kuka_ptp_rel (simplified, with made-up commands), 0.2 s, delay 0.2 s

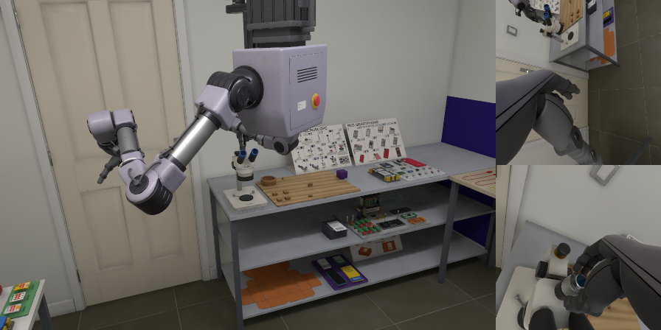R joints 21 15 84 -16 -83 54, 548 -467 1090, -1 -1 -100, 53 -85 0, 43, tips 15 17 124, 23 75 125, 5 76 126, -11 40 62, -27 38 56. L joints 8 49 127 68 -90 -59, 450 359 1212, 34 25 -91, -12 97 22, 96, tips 15 12 123, 26 -106 124, 5 -106 125, -16 -106 122, -40 -102 103. Torso joints 762. Base. Camera -615 1000 1639, 58 -75 -33, -80 -60 -5

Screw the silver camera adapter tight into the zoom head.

R: PTP_REL {A1 -2.00, A2 7.35, A3 1.51, A4 20.87, A5 5.70, A6 -22.41}
R: GRIP(41.9)
R: SET_little({little_x 0.3, little_y -0.2, little_z 1.6})
L: GRIP(95.7)
